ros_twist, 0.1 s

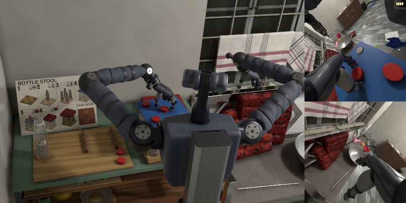R 522 -397 303, 0 0 -100, 38 -92 0, 96, tips 15 -12 123, 21 106 124, 4 106 125, -12 107 122, -28 104 102. L 427 65 254, 0 1 -100, 12 99 1, 54, tips 15 -12 124, 23 -81 125, 6 -81 126, -10 -40 66, -22 -39 59. Base. Camera -1090 390 1255, 84 -14 -53, -14 -99 5

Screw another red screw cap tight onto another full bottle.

right_twist: {linear: {x: 0.000, y: 0.000, z: 0.000}, angular: {x: 0.00, y: 0.00, z: 0.00}}
right_gripper: {position: 0.096}
right_thumb: {thumb_x: 0.000, thumb_y: 0.000, thumb_z: 0.000}
right_index: {index_x: 0.000, index_y: 0.000, index_z: 0.000}
right_middle: {middle_x: 0.000, middle_y: 0.000, middle_z: 0.000}
right_ring: {ring_x: 0.000, ring_y: 0.000, ring_z: 0.000}
right_little: {little_x: 0.000, little_y: 0.000, little_z: 0.000}
left_twist: {linear: {x: 0.004, y: 0.001, z: -0.006}, angular: {x: -0.03, y: 0.00, z: 1.64}}
left_gripper: {position: 0.054}
left_thumb: {thumb_x: 0.000, thumb_y: 0.000, thumb_z: 0.000}
left_index: {index_x: 0.000, index_y: 0.000, index_z: 0.000}
left_middle: {middle_x: 0.000, middle_y: 0.000, middle_z: 0.000}
left_ring: {ring_x: 0.000, ring_y: 0.000, ring_z: 0.000}
left_little: {little_x: 0.000, little_y: 0.000, little_z: 0.000}
cmd_vel: {linear: {x: 0.000, y: 0.000}, angular: {z: 0.00}}
